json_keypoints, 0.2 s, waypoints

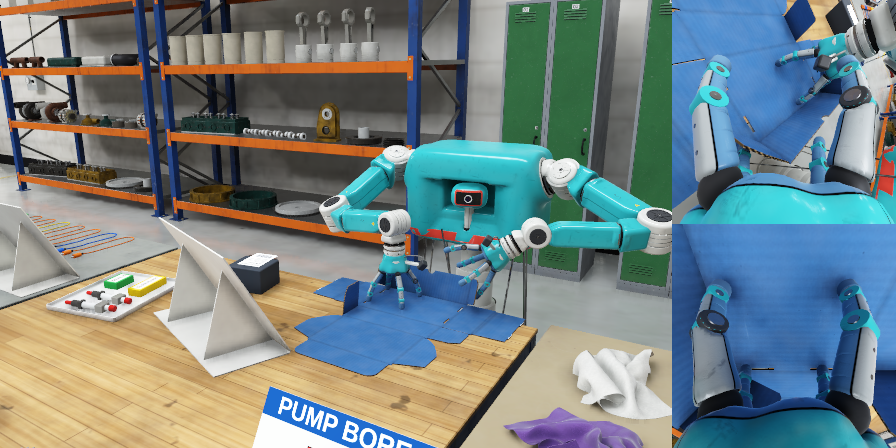R 446 -69 812, 0 1 -100, 69 -72 -1, 126, tips 0 -73 123, 73 0 123, 0 74 122, -74 0 123. L 419 119 909, 34 -77 -54, 22 -49 84, 126, tips 0 73 123, 73 0 123, 0 -76 122, -68 0 126. Base. Camera 1825 674 1454, -80 -54 -26, -56 83 -2
{"right": {"points": [446.4, -69.7, 932.3, 395.7, -15.9, 812.9, 496.9, -121.2, 811.8], "thumb": [0.0, -72.6, 123.0], "index": [72.9, 0.0, 122.8], "middle": [0.0, 74.1, 122.5], "ring": [-73.6, 0.0, 122.7]}, "left": {"points": [378.7, 211.3, 973.1, 435.3, 82.7, 970.1, 403.2, 154.5, 847.0], "thumb": [0.0, 72.6, 123.0], "index": [72.7, 0.0, 123.1], "middle": [0.0, -76.0, 122.0], "ring": [-68.2, 0.0, 126.3]}, "base": [0.0, 0.0, 0.000]}

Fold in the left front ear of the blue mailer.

{"right": {"points": [445.3, -70.6, 926.5, 397.0, -18.8, 807.5, 492.6, -118.6, 805.6], "thumb": [0.0, -71.7, 123.8], "index": [73.0, 0.0, 122.3], "middle": [0.0, 70.0, 124.1], "ring": [-71.5, 0.0, 123.7]}, "left": {"points": [387.1, 190.6, 977.8, 441.7, 63.4, 971.7, 411.7, 131.8, 854.7], "thumb": [0.0, 72.6, 122.7], "index": [72.4, 0.0, 123.2], "middle": [0.0, -70.0, 124.0], "ring": [-73.2, 0.0, 123.3]}}
